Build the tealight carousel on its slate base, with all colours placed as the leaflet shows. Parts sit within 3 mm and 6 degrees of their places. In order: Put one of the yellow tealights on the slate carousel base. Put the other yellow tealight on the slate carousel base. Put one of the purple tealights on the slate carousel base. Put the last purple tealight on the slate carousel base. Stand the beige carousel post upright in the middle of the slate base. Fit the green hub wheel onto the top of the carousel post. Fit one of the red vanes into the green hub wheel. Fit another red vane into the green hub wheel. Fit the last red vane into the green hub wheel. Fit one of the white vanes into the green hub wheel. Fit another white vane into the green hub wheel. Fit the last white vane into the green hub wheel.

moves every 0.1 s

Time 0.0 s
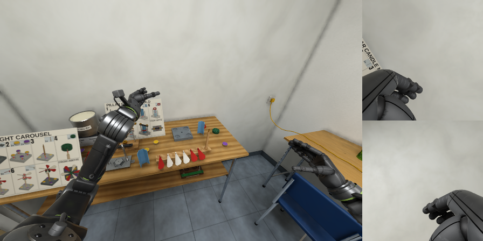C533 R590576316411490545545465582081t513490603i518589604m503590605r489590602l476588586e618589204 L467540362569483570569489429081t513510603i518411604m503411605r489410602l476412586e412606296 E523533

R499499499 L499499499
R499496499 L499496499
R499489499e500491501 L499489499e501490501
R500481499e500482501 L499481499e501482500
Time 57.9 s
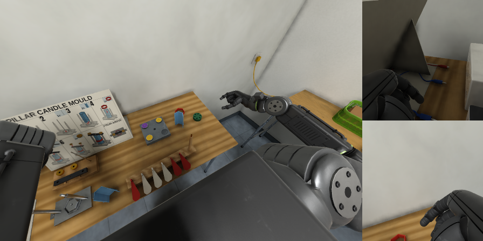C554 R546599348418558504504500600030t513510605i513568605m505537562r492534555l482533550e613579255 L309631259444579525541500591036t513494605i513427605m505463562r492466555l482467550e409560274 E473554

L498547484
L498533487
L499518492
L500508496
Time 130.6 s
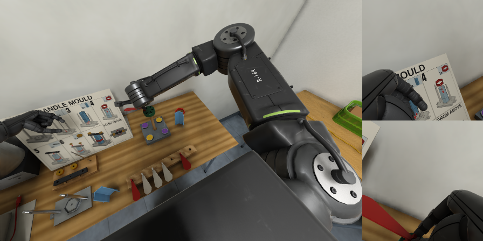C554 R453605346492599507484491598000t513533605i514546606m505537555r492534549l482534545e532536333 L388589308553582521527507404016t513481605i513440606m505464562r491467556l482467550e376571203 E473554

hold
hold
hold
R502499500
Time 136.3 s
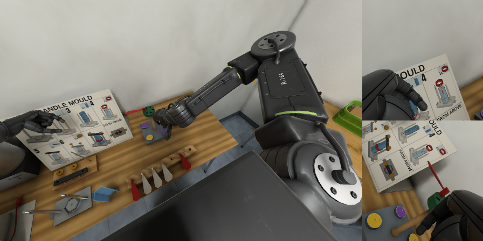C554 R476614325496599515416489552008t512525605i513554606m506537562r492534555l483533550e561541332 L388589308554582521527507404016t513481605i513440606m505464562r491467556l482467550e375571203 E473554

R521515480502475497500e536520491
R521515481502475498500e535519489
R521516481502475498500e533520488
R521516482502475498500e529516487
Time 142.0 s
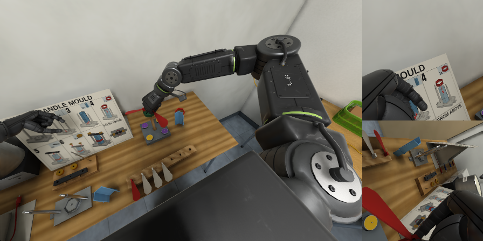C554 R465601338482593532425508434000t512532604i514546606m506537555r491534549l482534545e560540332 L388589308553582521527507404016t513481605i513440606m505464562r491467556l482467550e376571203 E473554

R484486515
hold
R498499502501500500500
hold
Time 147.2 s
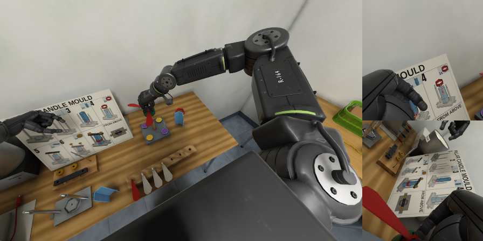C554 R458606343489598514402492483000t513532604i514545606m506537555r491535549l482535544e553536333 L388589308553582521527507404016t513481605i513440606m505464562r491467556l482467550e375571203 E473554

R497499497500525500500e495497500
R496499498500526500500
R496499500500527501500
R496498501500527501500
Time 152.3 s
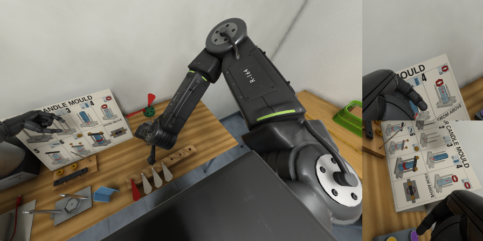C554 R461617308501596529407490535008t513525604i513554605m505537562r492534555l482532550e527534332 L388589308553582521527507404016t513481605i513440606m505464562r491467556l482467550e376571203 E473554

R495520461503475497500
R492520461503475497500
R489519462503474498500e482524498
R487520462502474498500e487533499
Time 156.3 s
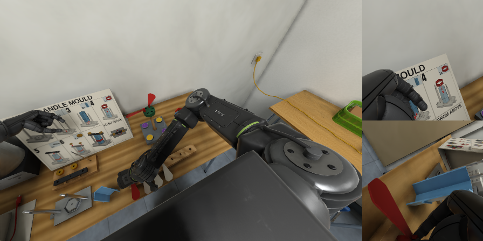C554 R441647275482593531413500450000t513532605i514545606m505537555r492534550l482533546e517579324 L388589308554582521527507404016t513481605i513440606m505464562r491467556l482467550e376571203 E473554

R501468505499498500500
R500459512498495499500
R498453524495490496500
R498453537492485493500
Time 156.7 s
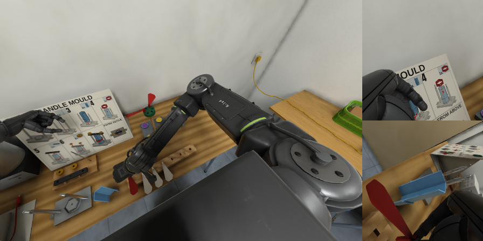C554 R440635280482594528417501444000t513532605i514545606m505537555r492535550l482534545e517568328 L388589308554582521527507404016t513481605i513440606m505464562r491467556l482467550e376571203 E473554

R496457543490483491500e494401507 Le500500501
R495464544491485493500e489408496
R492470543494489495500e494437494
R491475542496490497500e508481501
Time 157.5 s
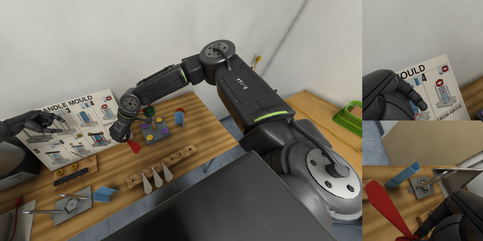C554 R439614311486598514441503420000t513532605i514545606m505537555r492535550l482534545e525545332 L388589308553582521527507404016t513481605i513440606m505464562r491467556l482467550e376571203 E473554

R526468558507489508500
R533468555509494511500
R540469552511497515500e560498503
R545471549512499518500e565499499
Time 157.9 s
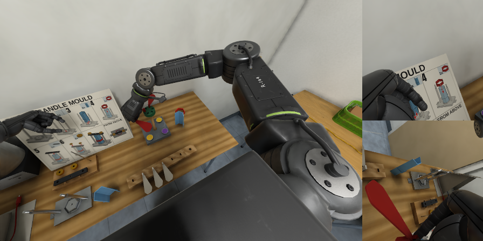C554 R449604329472593522447504415000t513532605i514545606m505537555r492535550l482534545e541546334 L388589308554582521527507404016t513481605i513440606m505464562r491467556l482467550e376571203 E473554

R545475546511499517500
R543479541509499515500
R532487531506499509500
R521495521504500505500
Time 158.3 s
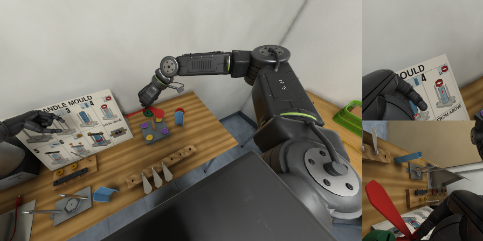C554 R460597343457585530447503415000t513532605i514545606m505537555r492535550l482534545e559547333 L388589308553582521527507404016t513481605i513440606m505464562r491467556l482467550e375571203 E473554

R510500510
hold
hold
hold
R502502500498501500500
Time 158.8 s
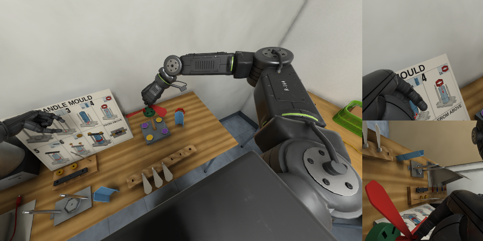C554 R462598344456584531447504415000t513532605i514545606m505537555r492535550l482534545e562548332 L388589308553582521527507404016t513481605i513440606m505464562r491467556l482467550e375571203 E473554

R502505500496501501500
R502509500494502501500
R502510500494502502500
R501509500
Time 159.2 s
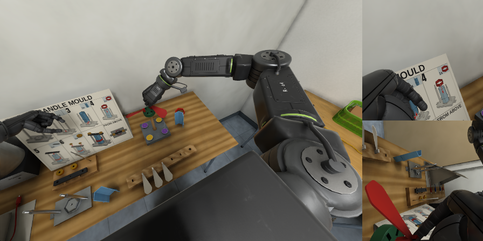C554 R462600345456585528445499416000t513532605i514545606m505537555r492535550l482534545e562550332 L388589308553582521527507404016t513481605i513440606m505464562r491467556l482467550e375571203 E473554

R501506499
R501505498
R501504498
R501504497
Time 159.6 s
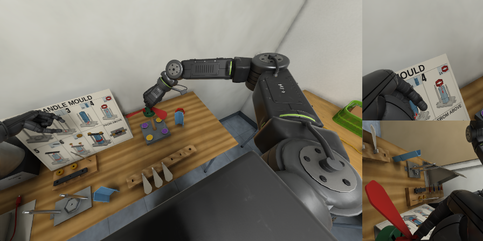C554 R462602344456586527445497417000t513532605i514545606m505537555r492535550l482534545e562552332 L388589308553582521527507404016t513481605i513440606m505464562r491467556l482467550e375571203 E473554

R502503497
R502503497
R502502497
R502502498
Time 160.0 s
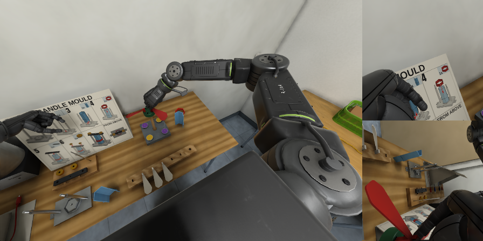C554 R463603344456586527445497417000t513532605i514545606m505537555r492535550l482534545e563552332 L388589308553582521527507404016t513481605i513440606m505464562r491467556l482467550e375571203 E473554

R502501498499500499500e497498501
R500501500496500494500e489494503
R496500502492500489500
R494500504490500484500
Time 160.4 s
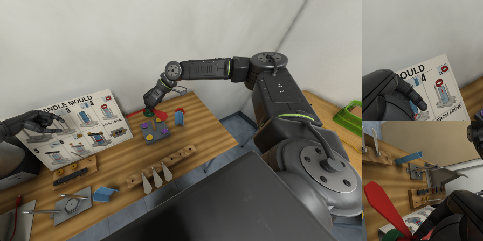C554 R462604344460589523445497417000t513532605i514545606m505537555r492535550l482534545e560551332 L388589308553582521527507404016t513481605i513440606m505464562r491467556l482467550e375571203 E473554

R493500504489500483500
R495499503i501492498r500501499l500501499
R498499501496500493500
hold
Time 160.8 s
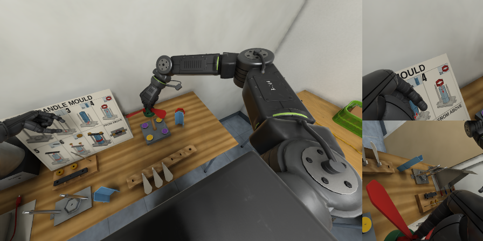C554 R461605345474595514444497417000t513532605i514545606m505537555r492535549l482535544e552550334 L388589308554582521527507404016t513481605i513440606m505464562r491467556l482467550e376571203 E473554

hold
R501499499
hold
hold
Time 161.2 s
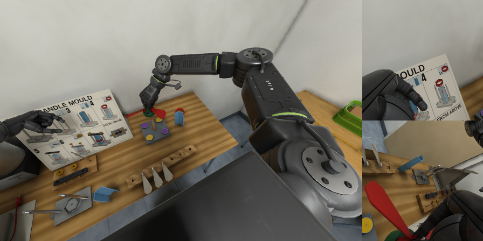C554 R461604345475596514444497417000t513532605i514545606m505537555r492535549l482535544e551549334 L388589308553582521527507404016t513481605i513440606m505464562r491467556l482467550e375571203 E473554

hold
R500499499
hold
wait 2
R503502499500500502500
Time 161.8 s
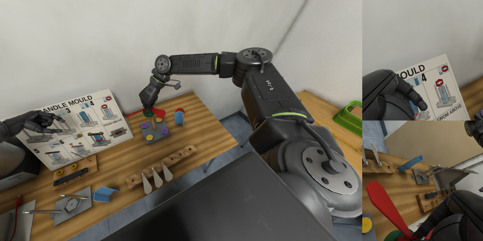C554 R461604345475596514444497417000t513532605i514545606m505537555r492535549l482535544e551549334 L388589308553582521527507404016t513481605i513440606m505464562r491467556l482467550e375571203 E473554

R504505499500500504500
R505507499501499505500
R504508499501499505500t500506498i501494498
Rt500502499i500498499
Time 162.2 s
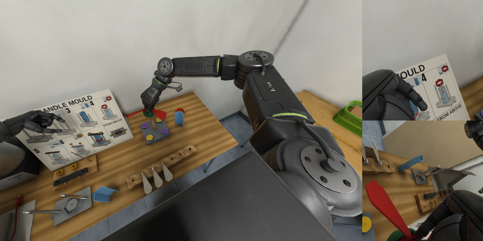C554 R461606345470594515445496417000t513532605i514545606m505537555r492535549l482535544e553552334 L388589308553582521527507404016t513481605i513440606m505464562r491467556l482467550e375571203 E473554

Rt500499500i500501500
Ri500501500
R501500499t501498500i500502500
Rt501497500i500502500
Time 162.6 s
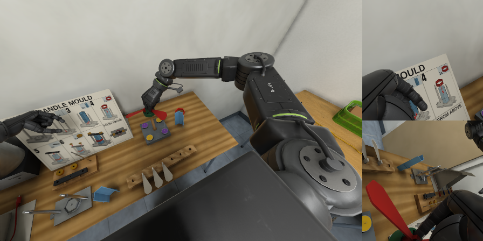C554 R462607345469594515445495417000t512530605i513547606m505537555r492535549l482535544e554552334 L388589308553582521527507404016t513481605i513440606m505464562r491467556l482467550e375571203 E473554

Rt500494500i499507500m500500501r500500501l500500501
Rt500496500i499506500m500499503r500499504
Rt500499500i500504500m500498504l501498503
Rr500500503
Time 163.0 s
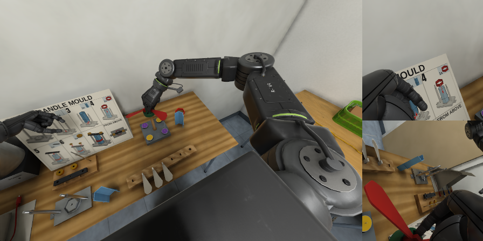C554 R462607345469594515445495417006t513526605i513553606m505536558r492534552l482534545e554552334 L388589308553582521527507404016t513481605i513440606m505464562r491467556l482467550e375571203 E473554

Ri500499500m500499503r500500502l500500503
Ri500499499m500500502l500500503
Rr500500502
Rm500501501
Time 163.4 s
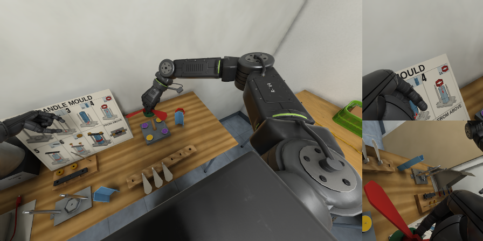C554 R462607345469594515445495417004t513527605i513552605m505535561r492535555l482533549e554552334 L388589308553582521527507404016t513481605i513440606m505464562r491467556l482467550e375571203 E473554

Rm500501501r500500501
Rm500501501r500499501
Rm500501501
R501497499
R501494499
R500489496t500498500i500502500
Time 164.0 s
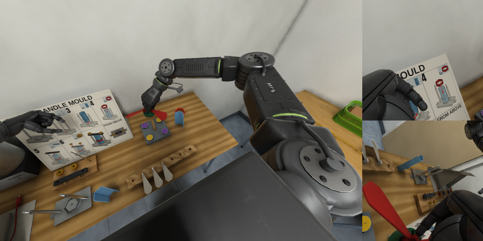C554 R462606345469594515445495417005t513527605i513552605m505536562r492534556l482533550e554552334 L388589308553582521527507404016t513481605i513440606m505464562r491467556l482467550e375571203 E473554

R497484489499501500500e499489501
R492490476498503499500i499502500
R486504460497507496500
R483520447495511494500
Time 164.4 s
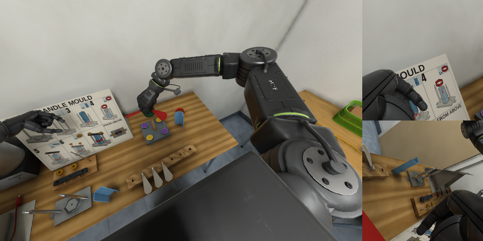C554 R458605337472595514441495419008t513525605i513554605m505537562r492534556l482533550e553549334 L388589308553582521527507404016t513481605i513440606m505464562r491467556l482467550e375571203 E473554

R483531441494513492500e481495502
R490537440493514492500e479495502
R500540441493514492500e479490501
R512541443493515493500e481487500
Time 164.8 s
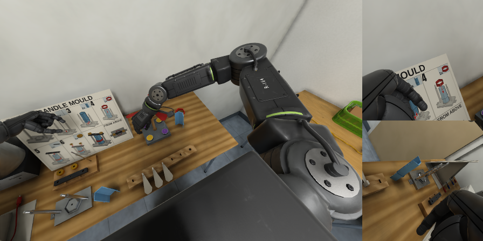C554 R456617318483598511429496430008t513525605i513554605m505537562r492534556l482533550e547547334 L388589308554582521527507404016t513481605i513440606m505464562r491467556l482467550e376570203 E473554

R524541447494515492500e487488500
R534540452494515492500e497501500
R541540455493514492500e511520501
R540540460493513493500
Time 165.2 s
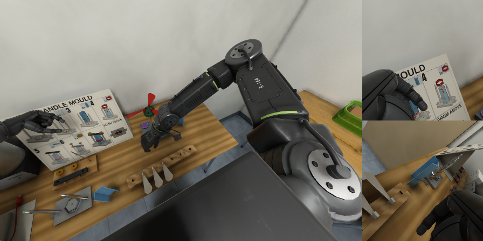C554 R466631302494600506418498443008t513525605i513554605m505537562r492534556l482533550e545546335 L388589308554582521527507404016t513481605i513440606m505464562r491467556l482467550e376571203 E473554

R534537468495510495500
R524532478497507497500
R515523487
R507514493499502499500
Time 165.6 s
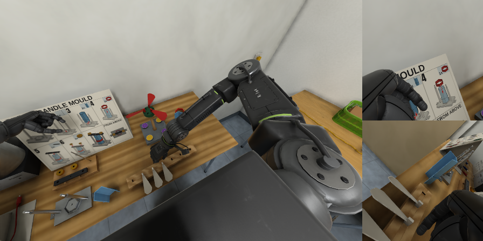C554 R474641295498600503414499450008t513525605i513554605m505537562r492534556l482533550e551558334 L388589308553582521527507404016t513481605i513440606m505464562r491467556l482467550e375571203 E473554

hold
hold
hold
hold
R502506500
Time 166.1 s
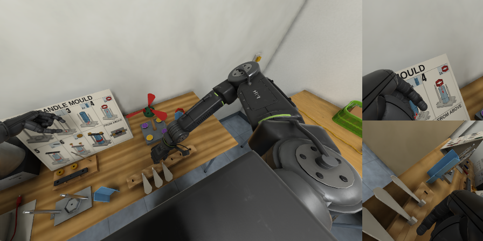C554 R474642295498600502413500450008t513525605i513554605m505537562r492534556l482533550e552560333 L388589308553582521527507404016t513481605i513440606m505464562r491467556l482467550e375571203 E473554

R502513500
R502521500
R501525500t500504500i500498501
R501522500t500506500i501496501
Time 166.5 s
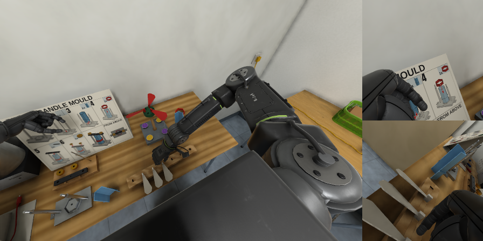C554 R474649295498600502413500450006t513527605i513553606m505537562r492534556l482533550e551564333 L388589308553582521527507404016t513481605i513440606m505464562r491467556l482467550e375571203 E473554

R501517499t500506500i501495500
R501509499t500506500i501492500
R501504499t500505500i501493500
Rt500505500i501493499
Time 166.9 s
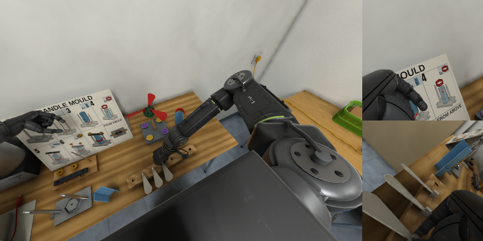C554 R474652295498600502413500450000t513532605i514547607m505537562r492534556l482533550e550567332 L388589308553582521527507404016t513481605i513440606m505464562r491467556l482467550e375571203 E473554

R501500500500500499500t500504499
Rt501508497i501491497m500500498r500500498l500500499
Rm500500497l500500498
Rt501510497i501489497r500500497
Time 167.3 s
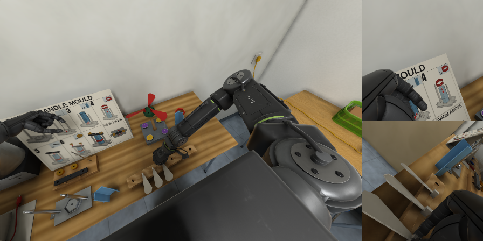C554 R474652295499600502413500450000t513533605i514546606m505537560r492534554l482533548e550566332 L388589308554582521527507404016t513481605i513440606m505464562r491467556l482467550e376571203 E473554

Rm500500497l500500498
hold
Rm500500497r500500498l501500498
R501499499
R501497499
